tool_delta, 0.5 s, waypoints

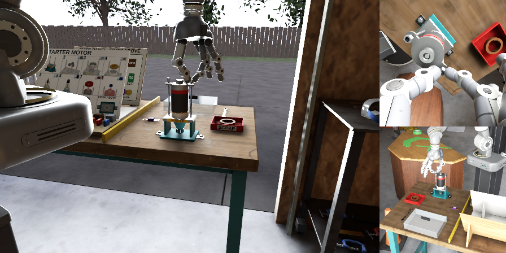R 8 123 814, 0 100 0, 83 1 55, 5, tips 0 -16 176, 30 95 176, 0 13 177, -30 95 176. Base. Camera 329, 0 34 94, 100 -1 0

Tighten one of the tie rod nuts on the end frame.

R499500500500500614495t500509497i500500500m500489496r500500500
